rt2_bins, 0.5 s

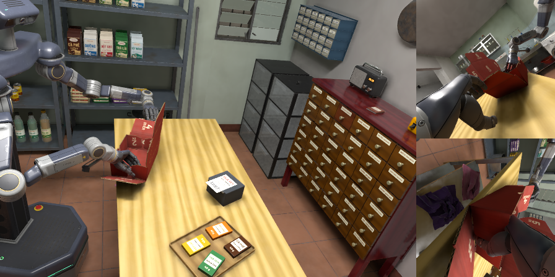R 556 -90 848, 76 -3 -64, -16 96 -24, 0, tips 22 40 124, 19 52 126, 5 47 123, -11 45 120, -27 49 110. L 541 279 886, 25 -70 -67, -23 63 -74, 66, tips 15 -7 124, 21 -88 125, 4 -87 125, -13 -87 122, -27 -89 109. Base. Camera 809 -1178 1727, 3 86 -51, 99 5 15

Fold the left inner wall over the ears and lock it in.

0 128 128 128 128 128 128 255 128 128 128 128 128 128 128 128 128 128 128 128 128 128 128 128 95 156 149 136 105 83 128 128 129 128 130 128 128 128 128 128 128 128 128 128 128 128 128 128
